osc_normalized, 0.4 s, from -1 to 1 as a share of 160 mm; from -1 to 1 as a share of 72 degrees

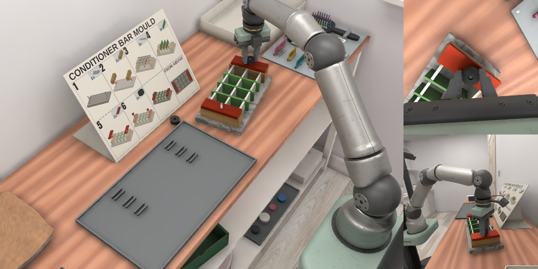R 610 -290 92, 0 0 -100, -57 -82 0, 29. Camera -25 836 1062, 41 -55 -72, -80 -60 0

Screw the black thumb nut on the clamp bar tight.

[-0.001, 0.000, -0.003, 0.000, 0.000, -0.618, 1.00]
